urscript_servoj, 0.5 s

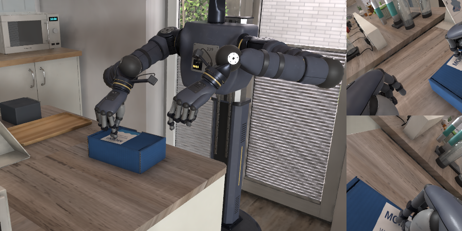R joints 67 8 -60 81 32 -87 49, 634 29 960, 0 0 -100, 99 15 0, 0, tips 9 47 121, 20 47 124, 6 43 70, -10 41 62, -21 40 56. L joints 86 64 -78 105 80 -59 36, 577 246 1034, -1 -24 -97, -98 20 -4, 28, tips 15 -17 124, 15 -77 125, 7 -44 74, -10 -40 66, -21 -39 60. Torso joints 677. Base. Camera 1328 833 1379, -73 -60 -32, -64 77 2
servoj([1.1667, 0.1311, -1.0465, 1.4052, 0.5609, -1.5101, 0.8494]) # right
rq_move(255) # right
set_thumb([0.009, 0.047, 0.121]) # right
set_index([0.020, 0.047, 0.124]) # right
set_middle([0.006, 0.043, 0.070]) # right
set_ring([-0.010, 0.041, 0.062]) # right
set_little([-0.021, 0.040, 0.056]) # right
servoj([1.4959, 1.1106, -1.3553, 1.8250, 1.4040, -1.0224, 0.6269]) # left
rq_move(180) # left
set_thumb([0.015, -0.017, 0.124]) # left
set_index([0.015, -0.077, 0.125]) # left
set_middle([0.007, -0.044, 0.074]) # left
set_ring([-0.010, -0.040, 0.066]) # left
set_little([-0.021, -0.039, 0.060]) # left
set_torso([0.677])
set_base([0.000, 0.000, 0.0000])

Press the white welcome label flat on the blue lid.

servoj([1.1505, 0.1367, -1.0500, 1.4196, 0.5522, -1.5094, 0.8554]) # right
set_thumb([0.011, 0.044, 0.121]) # right
set_index([0.021, 0.050, 0.125]) # right
set_middle([0.006, 0.044, 0.070]) # right
set_little([-0.022, 0.040, 0.056]) # right
servoj([1.4509, 1.1756, -1.2980, 1.7918, 1.6386, -0.9628, 0.0803]) # left
rq_move(162) # left
set_thumb([0.015, -0.012, 0.124]) # left
set_index([0.015, -0.081, 0.125]) # left
set_ring([-0.010, -0.040, 0.065]) # left
